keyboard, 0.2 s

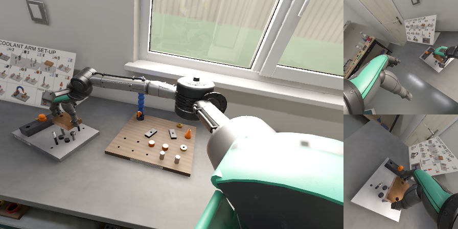R -347 383 483, -6 100 5, -92 -7 39, 74, tips 15 1 125, 24 90 126, 6 90 125, -10 43 56, -22 42 51. L -357 0 225, 0 100 0, 80 0 -60, 96, tips 15 12 123, 21 -106 124, 4 -106 125, -13 -107 122, -28 -104 102. Base. Head -53 26. Camera 488, 8 53 84, 99 -14 0

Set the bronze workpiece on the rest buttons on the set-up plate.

R> a1 f10 s4 i1 j2 x15
